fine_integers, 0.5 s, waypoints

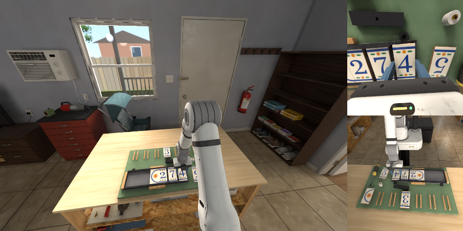R 501 1 33, 0 0 -100, -2 -100 0, 54. Camera 13 136 749, 87 -14 -48, -16 -99 0
50134,132,3287,31368,-237,-45,5428

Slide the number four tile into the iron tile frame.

50316,5782,3066,31421,-208,-90,4516
